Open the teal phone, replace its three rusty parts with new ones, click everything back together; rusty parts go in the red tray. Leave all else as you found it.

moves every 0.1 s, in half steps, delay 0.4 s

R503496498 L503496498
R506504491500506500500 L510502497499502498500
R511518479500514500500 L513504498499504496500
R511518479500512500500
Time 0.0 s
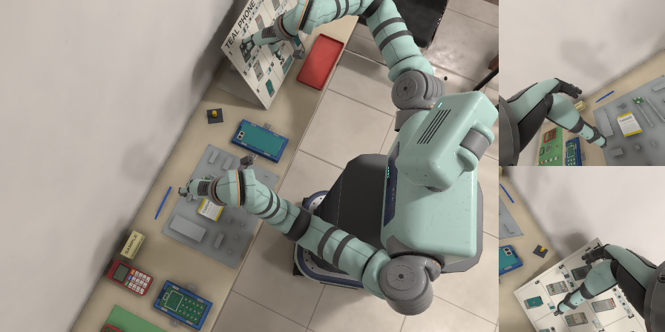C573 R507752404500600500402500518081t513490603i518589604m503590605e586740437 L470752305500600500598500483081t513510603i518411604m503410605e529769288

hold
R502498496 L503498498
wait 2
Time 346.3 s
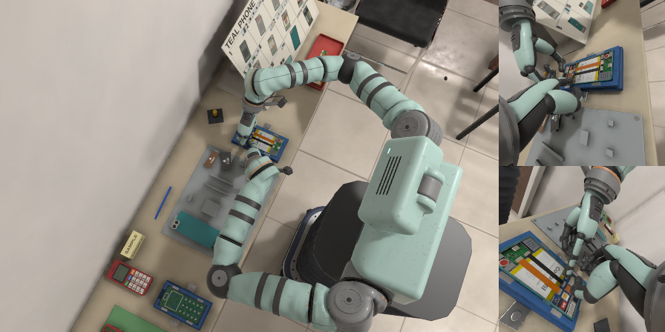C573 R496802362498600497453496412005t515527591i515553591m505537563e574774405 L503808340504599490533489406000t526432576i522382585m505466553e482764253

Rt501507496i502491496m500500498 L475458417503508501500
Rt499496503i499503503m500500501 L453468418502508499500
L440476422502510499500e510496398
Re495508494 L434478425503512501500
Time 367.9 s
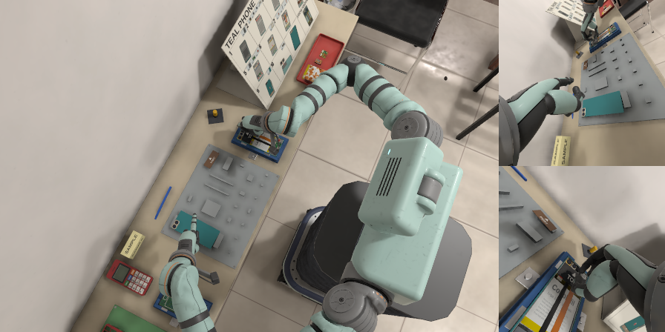C573 R498804367493600503410492544000t514530592i515548592m505536562e577777405 L459782277500600500507500400000t526432576i522383586m505466553e493747190

R428488449497506497500
R419494445497506499500t500497499
R419498445499504498500
R429504451499504498500t500500499
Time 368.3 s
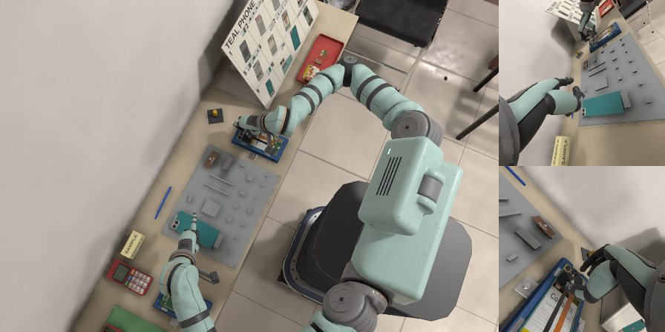C573 R494801365494600503411493545008t514525591i514555592m505536562e572776403 L459783277500600500507500400000t526432576i522383586m505466553e493747190

R443512458
R464524475498502501500
R487534491
R497524499499500503500
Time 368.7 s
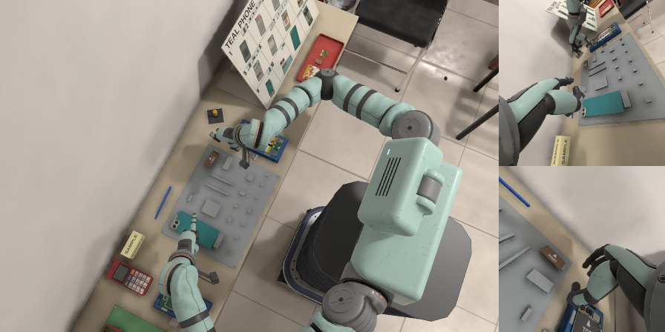C573 R477799354497600501412497548020t514517591i513562592m505536562e554774390 L459783277500600500507500400000t526432576i522383586m505466553e493747190

hold
hold
hold
R504510498
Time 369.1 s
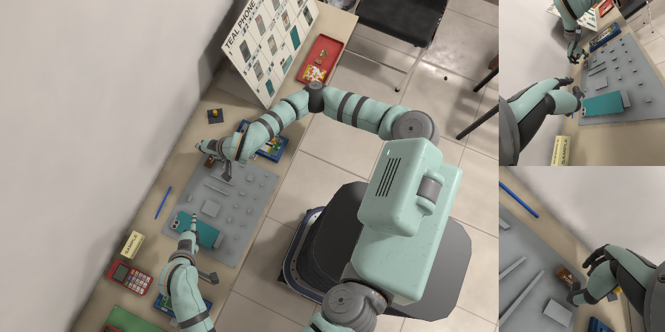C573 R468805347498600500413498550020t514517590i513562592m505536562e548775382 L459783277500600500507500400000t526432576i522383586m505466553e493747190

R504522498
R502518499
R502508499
R504502500
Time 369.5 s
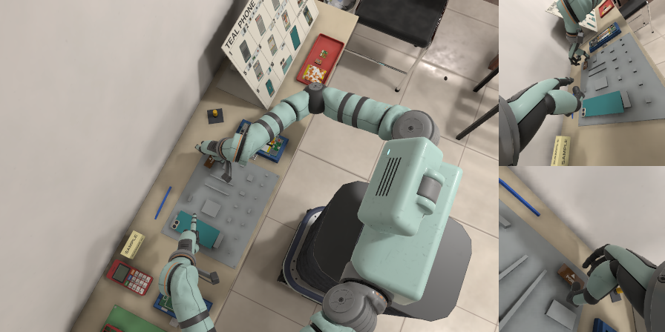C573 R468806347497600500413498550020t514517590i513562592m505536562e548776382 L459783277500600500507500400000t526432576i522383586m505466553e493747190

R504500500
hold
R503498501
hold
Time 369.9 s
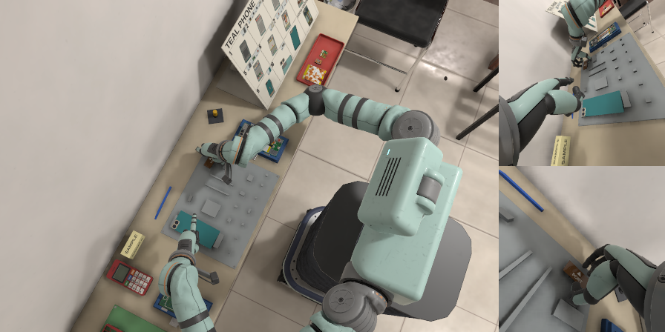C573 R468810347497600500413498550020t514517590i513562592m505536562e548777381 L459783277500600500507500400000t526432576i522383586m505466553e493747190

hold
Rt500503500i500496499
Rt501505500i501494499
hold
Ri500495500
Ri501495500
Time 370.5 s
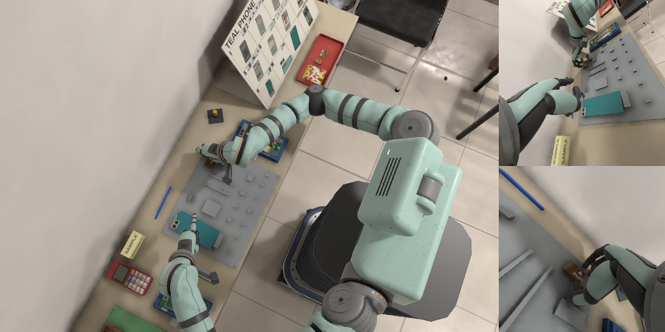C573 R468811347497600500413498550020t514517590i513562592m505536562e549778381 L459783277500600500507500400000t526432576i522383586m505466553e493747190

Rt500501500
Rt499499500i500499500
Rt500501499i500499499
Rt500503499i500497499m500500498
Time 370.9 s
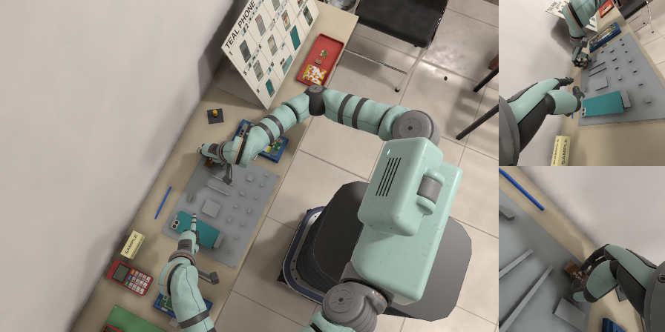C573 R468811347497600500413498550012t515522590i514556591m505536562e549778381 L459783277500600500507500400000t526432576i522383586m505466553e493747190

Rm500500497
Rt500503499i500496499
Ri501495498m500500497
hold
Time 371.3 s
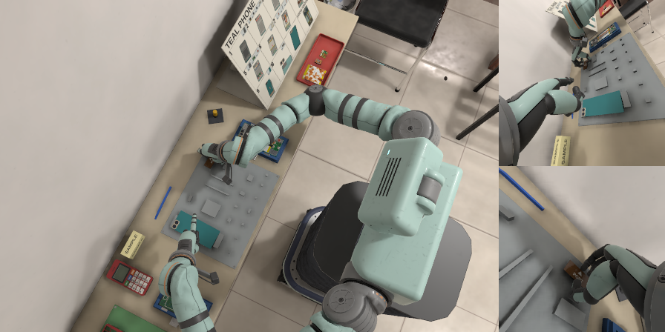C573 R468811347497600500413498550011t514521590i515554591m505536562e549778381 L459783277500600500507500400000t526432576i522383586m505466553e493747190

Rm500500497
R503494501
R503488501
R503480501
R503476501
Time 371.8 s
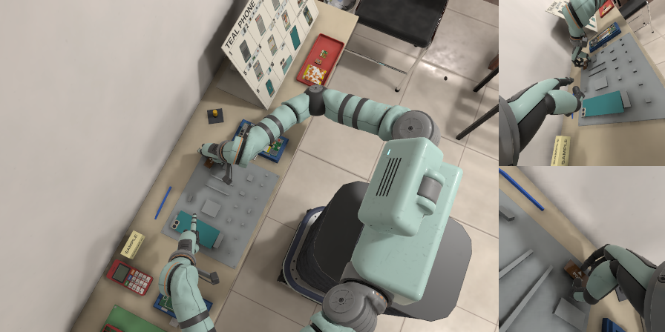C573 R468810347497600500413498550010t515523590i515554592m505536558e549778381 L459783277500600500507500400000t526432576i522383586m505466553e493747190

R503474501
R503472501
R503480501
hold
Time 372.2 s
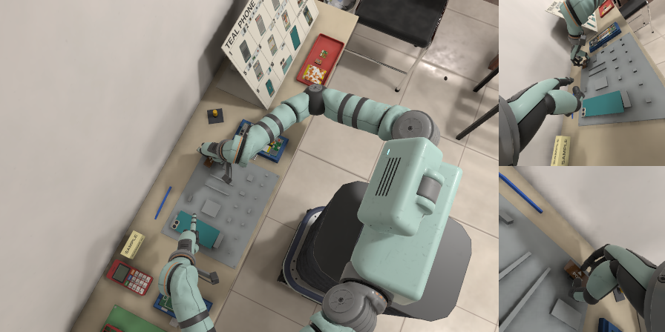C573 R468808347497600500413498550010t515523590i515554592m505536556e548777381 L459783277500600500507500400000t526432576i522383586m505466553e493747190

hold
hold
R524488504500498500500e508494516
R551478510
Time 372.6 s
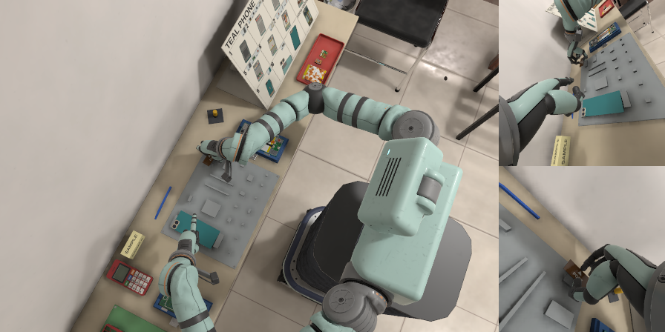C573 R468804347497600500413498550010t515523590i515554592m505536556e547775382 L459783277500600500507500400000t526432576i522383586m505466553e493747190

R576482516499496498500
R592490519499494498500
R602496521499494498500
R602498521499496498500
R602498521501496497500
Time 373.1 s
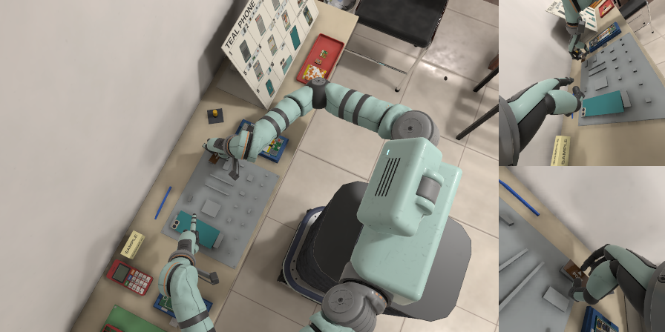C573 R473802348497600500413497549010t515523590i515554592m505536556e550775385 L459783277500600500507500400000t526432576i522383586m505466553e493747190

R602500521501494497500
R597502519
R589504516498496496500
R563514513
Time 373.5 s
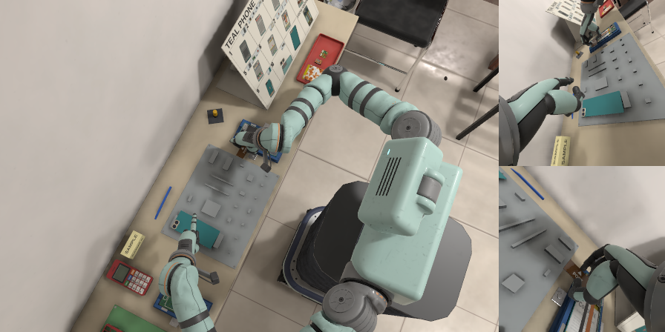C573 R493801352497600500411498545010t515523590i515554592m505536556e563777397 L459783277500600500507500400000t526432576i522383586m505466553e493747190

R537524509
R519518502
R506504499
hold
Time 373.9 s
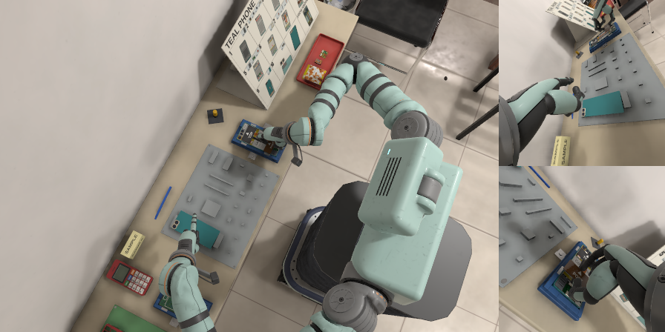C573 R516802356498600499409498542010t515523590i515554592m505536556e578776406 L459783277500600500507500400000t526432576i522383586m505466553e493747190

hold
R501500497498498496500
R498504496497496495500
R499506498498498496500
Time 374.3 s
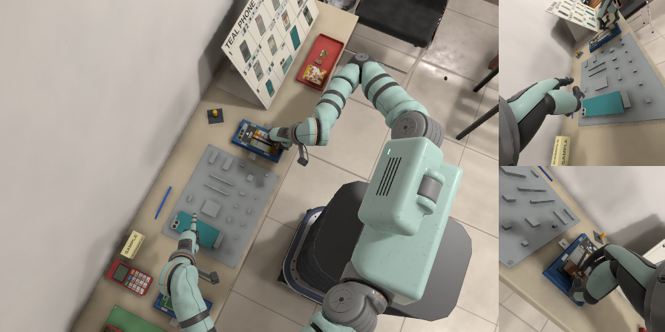C573 R519806357499600499409499542010t515523590i515554592m505536556e584778407 L459783277500600500507500400000t526432576i522383586m505466553e493747190

R502504499
hold
hold
Rt500502499i500496498m500501499
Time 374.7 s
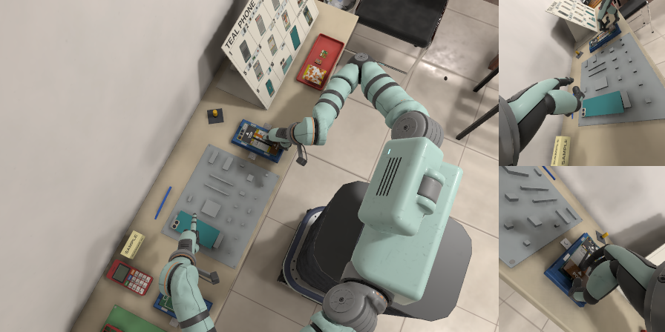C573 R519806357501600498409502541010t515523590i515554592m505536556e583778407 L459783277500600500507500400000t526432576i522383586m505466553e493747190

R502498499t500501500i500499500m500500499
Rt500499500i500501500m500499500
Rt500498500i500502500m500499501
Rt500497500i500502500
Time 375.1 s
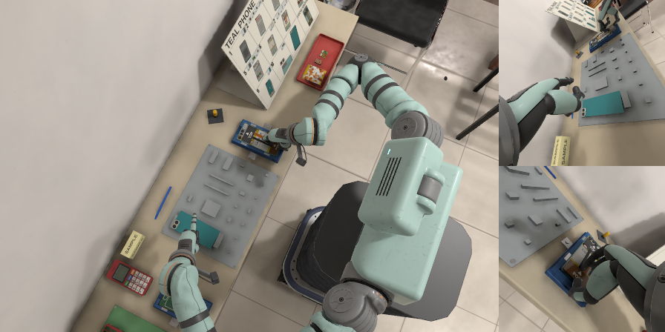C573 R519807356502600498409502541010t515523590i515554592m505536556e583778407 L459783277500600500507500400000t526432576i522383586m505466553e493747190

Rt499495500i499506500m500500502
Rm500500504
Rm500501505
hold
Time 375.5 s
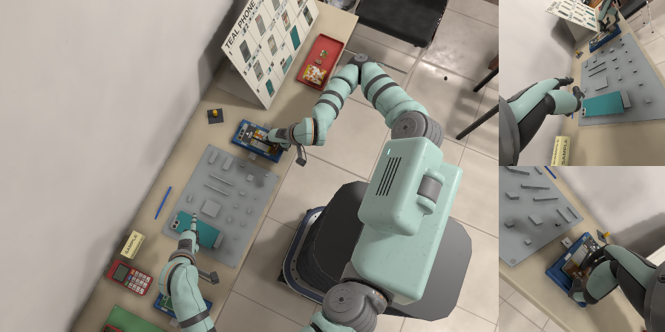C573 R518807356502600498409502541012t515522591i514556592m505536556e583778407 L459783277500600500507500400000t526432576i522383586m505466553e493747190

Rm500501503
hold
hold
R503492501t501506500i501494500
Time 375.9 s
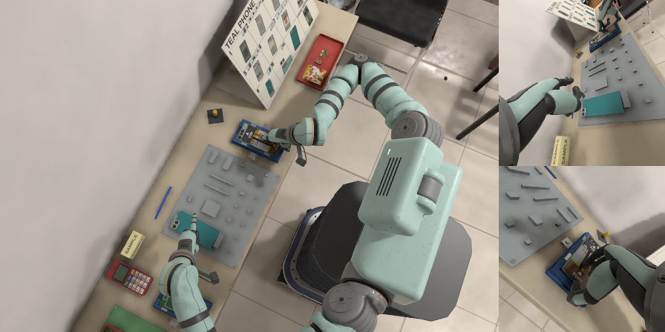C573 R518807356502600498409502541019t514517590i514561592m505536560e583778407 L459783277500600500507500400000t526432576i522383586m505466553e493747190

R503488501t501511500i501489500
R502490499501502502500t501511500i502488500
R502492499502502504500t501508500i501494500
R503494501503502503500t500505500i500496500
R503494501503502503500t499496499i500497498
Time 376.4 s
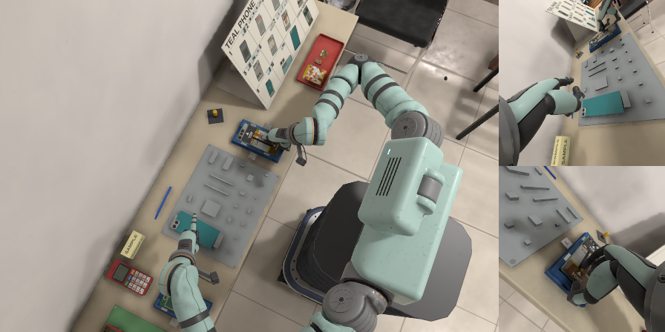C573 R518807357502600498409502541015t514520591i514558592m505537562e583778407 L459783277500600500507500400000t526432576i522383586m505466553e493747190

R503494501503502505500t500504495i502488493m500500498
R503494501503502505500t500499500i500499500m499500500
R503494501502502504500t500501501i499503502
R503494501502502504500i498505503m500500501
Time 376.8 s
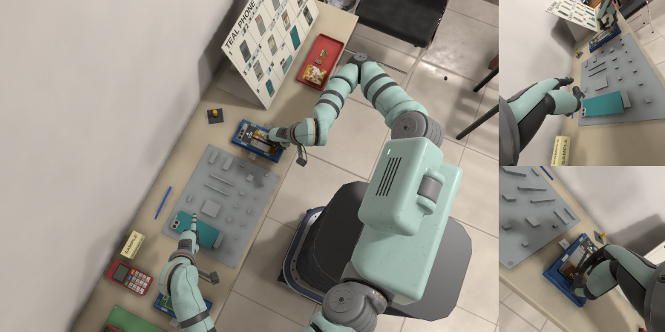C573 R518806357500600500409500542001t515530591i515549592m506537562e582777407 L459783277500600500507500400000t526432576i522383586m505466553e493747190

Rt500501501i499503501
hold
hold
R502502499499504498500t500501500
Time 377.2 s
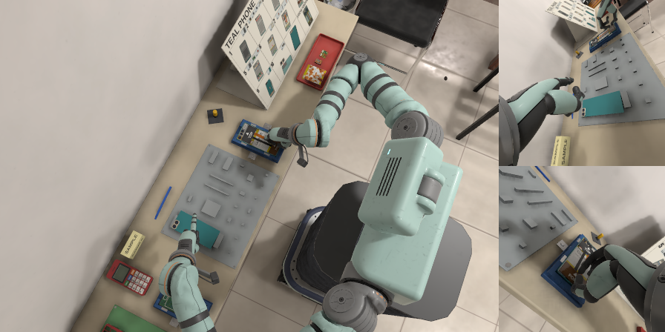C573 R518805357497600501410496543000t515529590i516547591m505537562e583778407 L459783277500600500507500400000t526432576i522383586m505466553e493747190

R501506497497506495500
R501506497497506495500
R501504497497506495500
R502504499
R503504501
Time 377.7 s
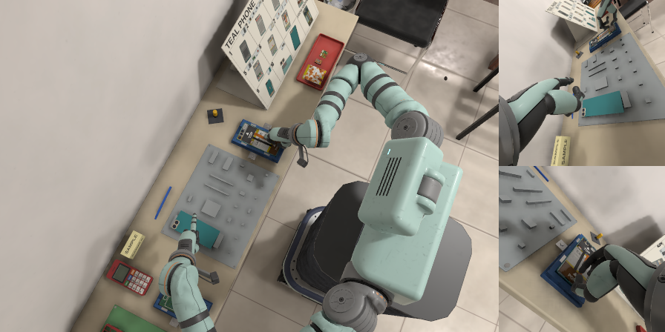C573 R518805357497600502411496545000t515530591i516548592m505537562e582778407 L459783277500600500507500400000t526432576i522383586m505466553e493747190

R503502501
R502502499
R502502499500496500500
R502500499500490500500
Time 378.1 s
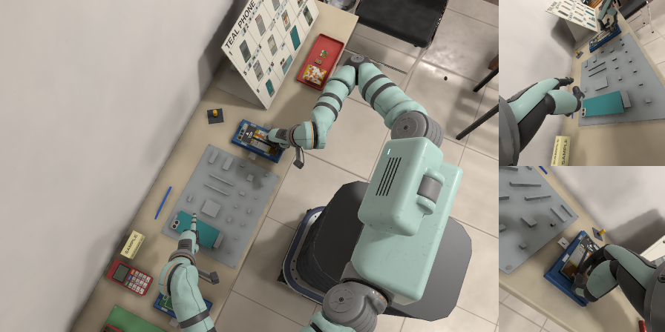C573 R518807357500600500412500548000t515531591i516548592m505537562e581778406 L459783277500600500507500400000t526432576i522383586m505466553e493747190

hold
hold
R503496501i499500501
R503492501
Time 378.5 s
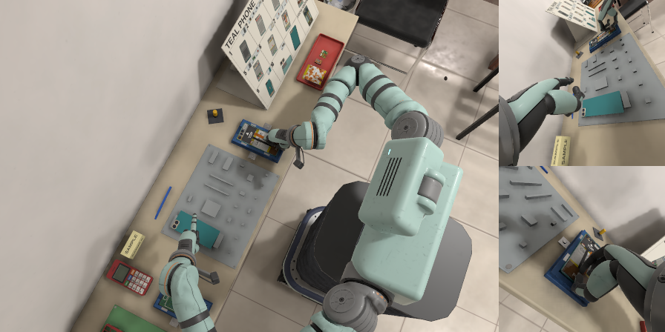C573 R518808357500600500412500547000t515531590i516548591m505537562e581778406 L459783277500600500507500400000t526432576i522383586m505466553e493747190

R502486499
R504480498
hold
hold
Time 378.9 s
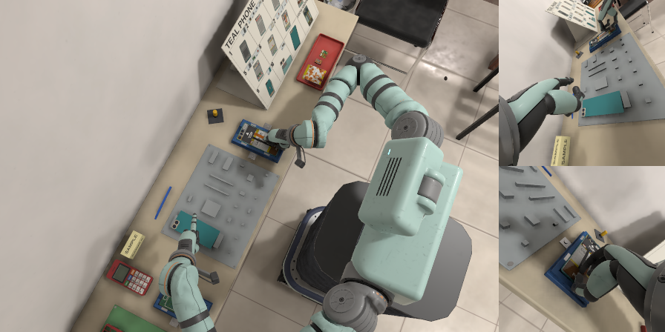C573 R518807357500600500410500544000t515531590i515548591m505537562e582778406 L459783277500600500507500400000t526432576i522383586m505466553e493747190

R502496499
hold
R503498501501500502500
R503502501504498509500
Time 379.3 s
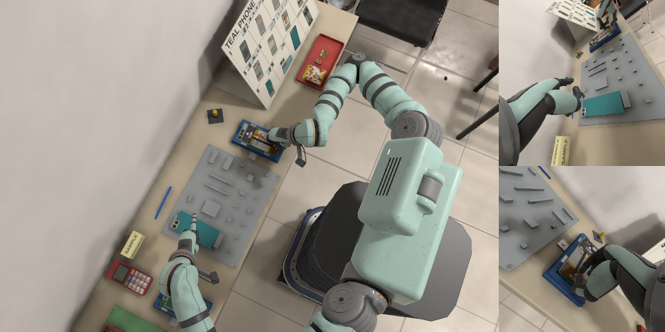C573 R518805356500600500410500544000t515531590i515548592m505537562e581777407 L459783277500600500507500400000t526432576i522383586m505466553e493747190

R505508502507498515500
R505508502505500511500
R504504500
R502504499
hold
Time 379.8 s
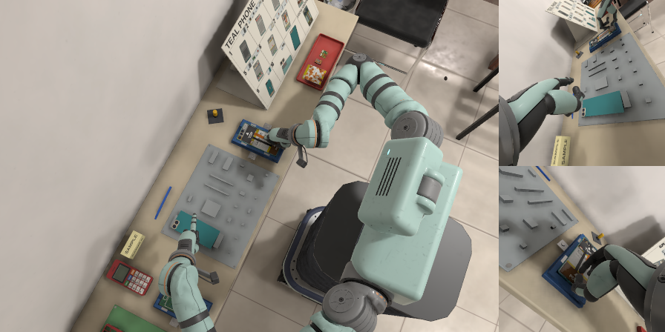C573 R518806357496600502410495543000t515531590i515548592m505537562e582777407 L459783277500600500507500400000t526432576i522383586m505466553e493747190

R502500499
R501500497
R501504497
R502510499i500500499
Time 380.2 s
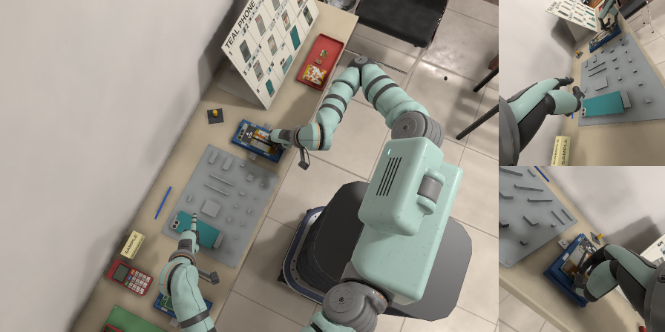C573 R518807357493600504410492543000t515531590i515548592m505537562e584780406 L459783277500600500507500400000t526432576i522383586m505466553e493747190

R502514499
R502516499i500499500
R503516501t501503500i501496499m500500499
R503514501t502509496i502490495m500500497
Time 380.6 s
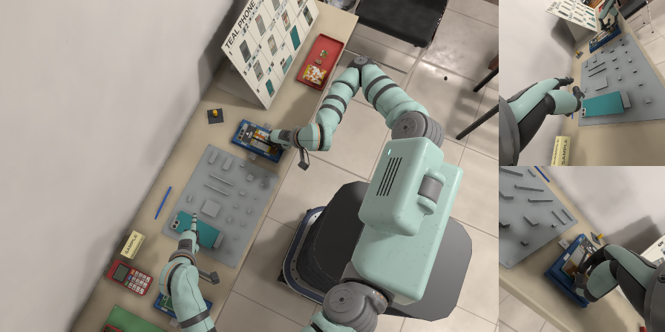C573 R518808357492600504410492543000t514531590i515548592m505537562e584780406 L459783277500600500507500400000t526432576i522383586m505466553e493747190

R501504502t503515492i503485491
R499492503m500500497
R498476501t500496504i499504503m500500502
R502466499m500500502
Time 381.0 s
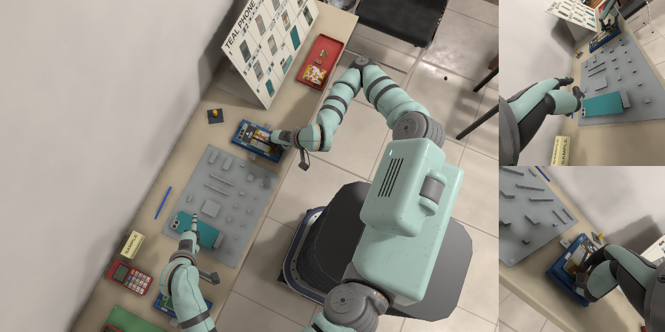C573 R519808356492600504410492543000t514533588i516546590m505537562e585781406 L459783277500600500507500400000t526432576i522383586m505466553e493747190

R504474498i499504502
Rm500500501
Rt500499500m500500501
hold
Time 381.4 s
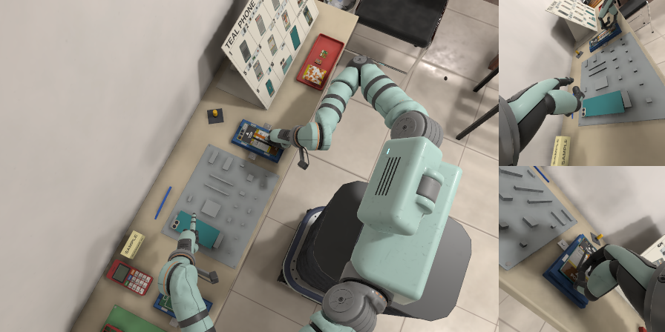C573 R518806357493600503410492543000t514535588i516545590m505537560e583780406 L459783277500600500507500400000t526432576i522383586m505466553e493747190

hold
hold
R504496498 Lt494531524i499532518m500496531
Lt488562529i498541520m501459552
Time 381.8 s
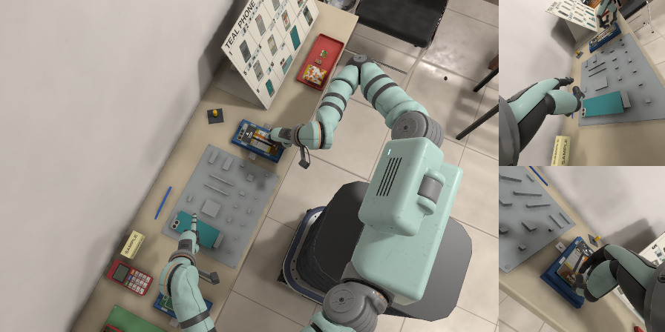C573 R518804357493600504410492543000t514531591i515548591m505537562e582778407 L459783277500600500507500400000t526432576i522383586m505466553e493747190

Lt490564523i498531514m500454545
Lt491547508i499505503m500457521
Lt495530499i500495500m501473503
Lt497517498m501484501
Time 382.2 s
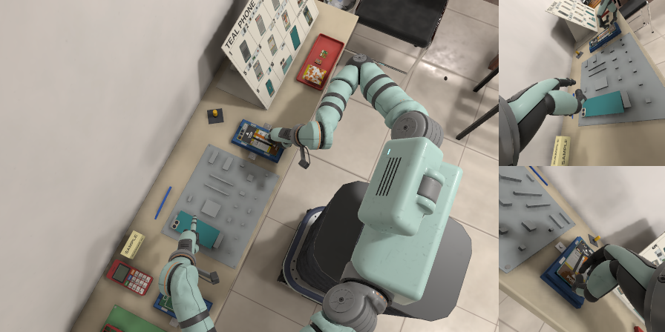C573 R518804357493600504410492543000t514531590i515548592m505537562e582778407 L459783277500600500507500400000t524444590i521398598m505468570e493747190

Li500497499m501490500
hold
hold
R505484511499490498500 L502506508500510500500t500494501i500507501m500505500
